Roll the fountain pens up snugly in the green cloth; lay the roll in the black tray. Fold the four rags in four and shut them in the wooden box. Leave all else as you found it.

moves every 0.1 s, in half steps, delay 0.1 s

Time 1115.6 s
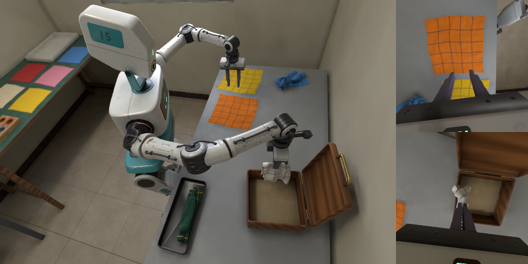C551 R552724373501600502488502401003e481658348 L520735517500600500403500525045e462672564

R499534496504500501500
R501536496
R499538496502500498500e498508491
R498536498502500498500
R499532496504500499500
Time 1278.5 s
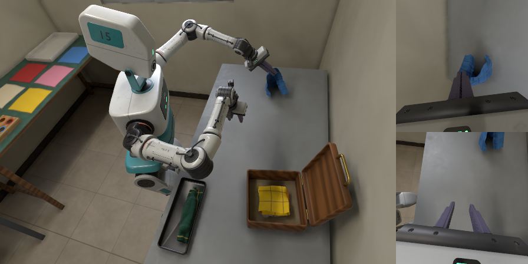C551 R517720439515593534594498465046e480662345 L577722519569572502428569498003e467663556

R502500502513496495503 L467452481502506502500
R502500502514498493500 L467452481500506502500
R502500502512498492500 L467452483500504502500
R502498502511496494500 L465452480500504502500
R499498504513496495500 L465454480500504502500
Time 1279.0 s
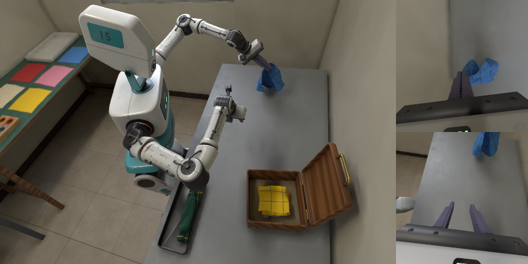C551 R518721439519587546594497467049e477667338 L568708514568573499427568501003e461656559

R500500502514496493500e482512478 L465454480500506502500
R502500502514496493500 L467452481502506502500
R502498502511496494500 L465454480502504502500e484474499
R500498502511498494500 L466454478500504502500e484474499
R500500502514498493500 L463454480500506502500e484478501
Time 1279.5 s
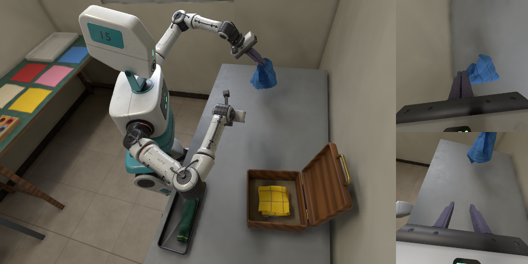C551 R518720440522579557595495471049e473671333 L559695509567574496426567504003e457651560

R500498502514496493500 L463456480
R500498500513496495500 L463456480502504502500
R502498502511496494500 L465456480501506504500
R500500502511496494500 L465460480
R500498502511498494500 L469464481500504502500
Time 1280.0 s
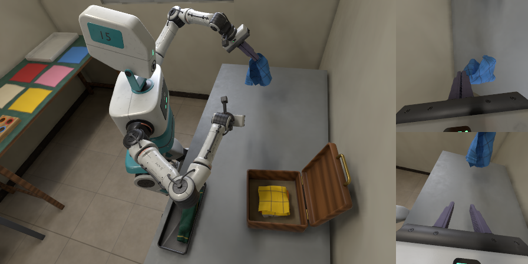C551 R518720440524570567596493473049e468676328 L549683503565575493425566508003e453645560

R500498502511498496500 L471466482
R502498502509498496500 L475468484500504502500
R500500500507498495500 L476474487
R500500500507498495500 L478478487500502500500
R500500502507498497500 L482480488500502500500
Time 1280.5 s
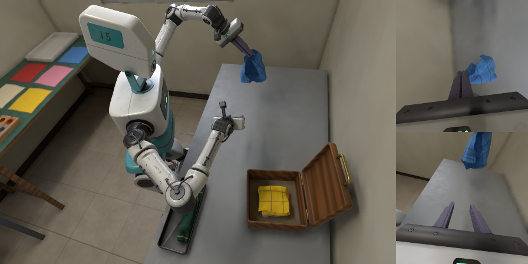C551 R518719441526562574596491474049e465679325 L541674498564576491425565510003e450642559

R500500500504498499500 L486482491502502502500
R500500500504498499500 L489486494502502502500e493488496
L491490494500502500500
R500500500502500498500
hold
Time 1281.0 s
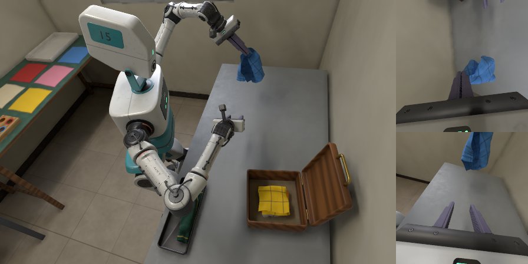C551 R518719441525558577596491475049e464681324 L537669496564576490424564512003e449639558

hold
hold
hold
hold
hold
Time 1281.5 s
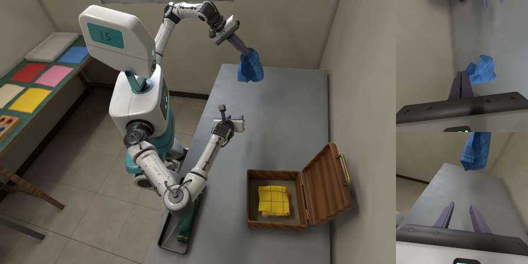C551 R518719441526558578596490475049e463682323 L537669496564576490425565512003e449639558

hold
hold
hold
hold
hold
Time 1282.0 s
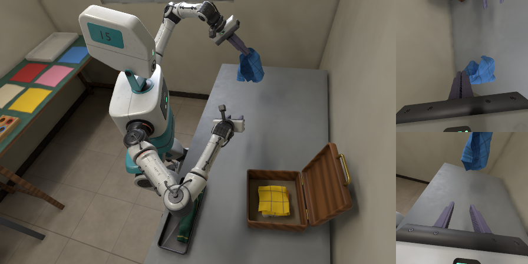C551 R518719441526558578596490475049e463682323 L537669496564576490425565512003e449639558

hold
hold
hold
hold
hold
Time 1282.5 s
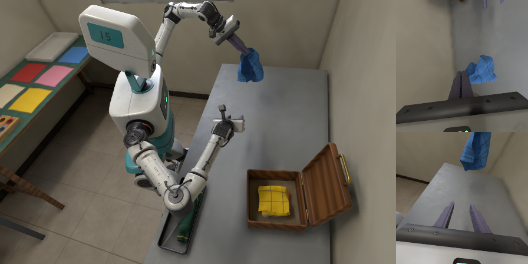C551 R518719441526558578596490475049e463682323 L537669496564576490425565512003e449639558

hold
hold
hold
hold
hold
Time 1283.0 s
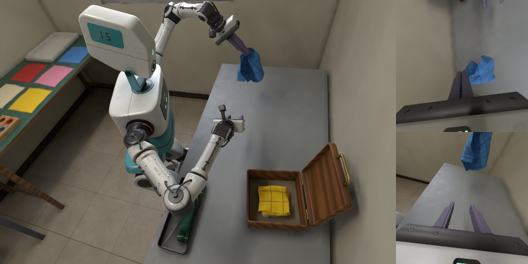C551 R518719441526558578596490475049e463682323 L537669496564576490425565512003e449639558

hold
hold
hold
hold
hold
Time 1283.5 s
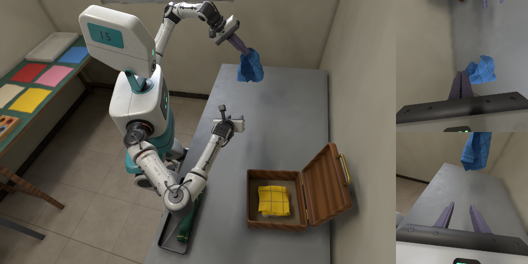C551 R518719441526558578596490475049e463682323 L537669496564576490425565512003e449639558

hold
R501500506500502498500
R499500512502504498500
R500502518507506497500
R499504522509506496503
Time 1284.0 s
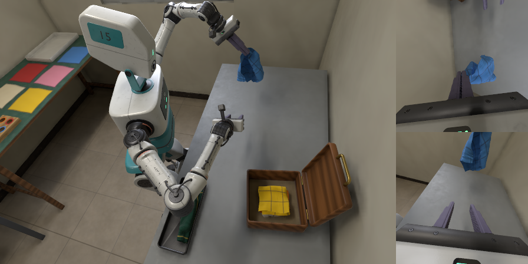C551 R518719442527557578596490474049e464681324 L537669496564576490425565512003e449639558

R498502528511508494500
R499502533511512494504
R498504538513512495500
R497504542516512493500
R497504544518514492500
